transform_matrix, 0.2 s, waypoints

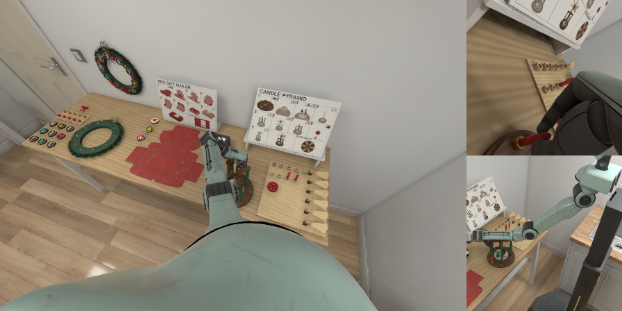R 626 151 81, -25 -23 -94, 49 -87 8, 2, tips 18 42 148, 22 70 150, 8 54 76, -13 52 68. Base. Camera 100 23 936, 57 18 -80, 30 -95 0
matrix: 0.832 0.493 -0.254 0.626 0.443 -0.867 -0.229 0.151 -0.333 0.078 -0.940 0.081; gripper: 0.002; thumb: 0.018 0.042 0.148; index: 0.022 0.070 0.150; middle: 0.008 0.054 0.076; ring: -0.013 0.052 0.068
base: 0.000 0.000 0.000

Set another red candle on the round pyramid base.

matrix: 0.833 0.493 -0.253 0.626 0.443 -0.867 -0.229 0.151 -0.332 0.078 -0.940 0.081; gripper: 0.005; thumb: 0.018 0.039 0.148; index: 0.021 0.073 0.150
